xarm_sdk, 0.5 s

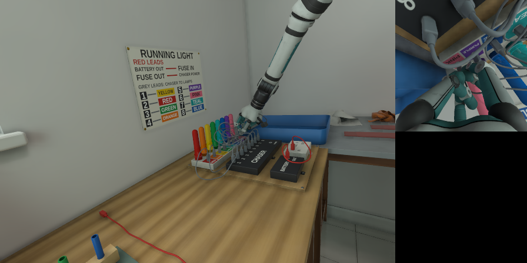R 683 -347 61, 54 -1 -84, 84 2 54, 24, tips 0 31 92, 11 0 142, 10 -6 122, 8 -15 110, -12 -1 142. Base. Camera 308 489 319, 59 -77 -24, -80 -58 -13
arm.set_servo_cartesian([683.0, -347.2, 61.3, 147.0, 0.9, 90.9])
arm.set_gripper_position(126)
arm.move_thumb(0.0, 30.8, 92.3)
arm.move_index(10.6, -0.3, 142.1)
arm.move_middle(9.6, -6.1, 121.9)
arm.move_ring(7.5, -15.3, 109.7)
arm.move_little(-11.6, -1.3, 142.5)
base.move(0.0, 0.0, 0.0)

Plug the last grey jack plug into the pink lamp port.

arm.set_servo_cartesian([682.2, -346.8, 56.1, 147.1, 0.9, 90.9])
arm.set_gripper_position(128)
arm.move_thumb(0.0, 27.6, 100.0)
arm.move_index(-1.5, -0.9, 135.2)
arm.move_middle(6.2, -9.1, 116.5)
arm.move_ring(13.2, -17.7, 98.6)
arm.move_little(1.1, -0.8, 135.0)
base.move(0.0, -0.1, 0.0)
